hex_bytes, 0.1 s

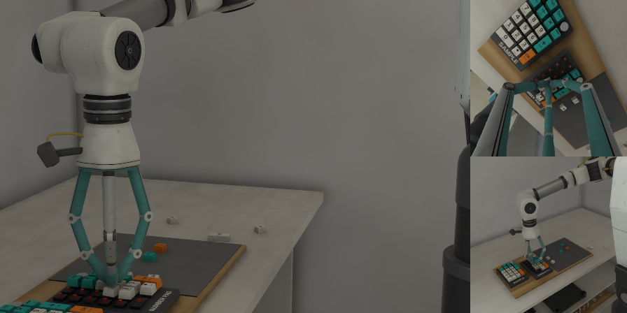R -156 341 917, 0 100 1, -14 -1 99, 3, tips 0 -8 199, 8 5 198, -6 3 199. Base. Camera 399, 0 20 98, 100 -1 0

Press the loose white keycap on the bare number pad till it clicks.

8047FB80D800800800FFF8008497E87B27D17E784D7D67DB800800800
